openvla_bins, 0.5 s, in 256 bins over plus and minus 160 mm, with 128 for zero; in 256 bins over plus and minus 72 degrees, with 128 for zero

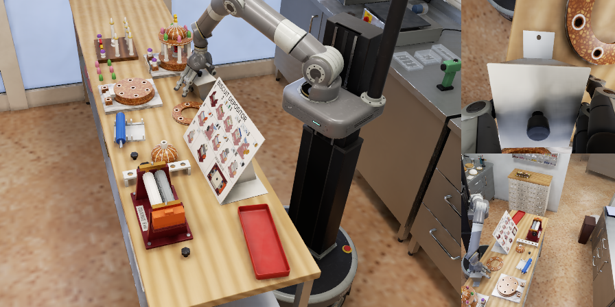R -147 -317 2410, -8 78 62, -83 29 -48, 65, tips 0 -49 175, 30 95 177, 0 39 178, -30 102 174. Base. Camera 1333, 5 -77 -64

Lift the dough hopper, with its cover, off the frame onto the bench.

128 129 129 128 128 128 116 128 112 130 128 128 128 128 155 135 128 124 132 128 128 128
